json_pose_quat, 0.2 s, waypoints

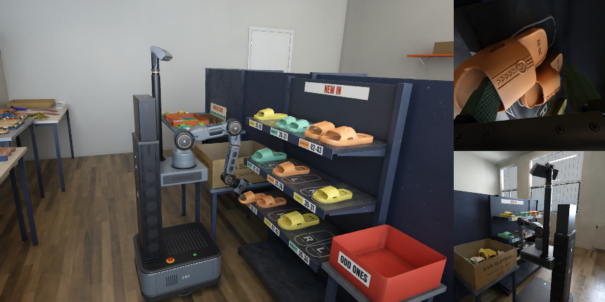R 486 -50 574, 82 -1 -58, 58 -2 82, 84. Base. Camera -403 -1671 1375, 39 88 -27, 92 -40 3
{"arm": {"position": [0.486, -0.050, 0.574], "rotation": [0.327, 0.635, 0.620, 0.324], "gripper": 0.084}, "base": [0.000, 0.000, 0.000]}

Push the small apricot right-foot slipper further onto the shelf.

{"arm": {"position": [0.514, -0.050, 0.576], "rotation": [0.330, 0.633, 0.618, 0.328]}}
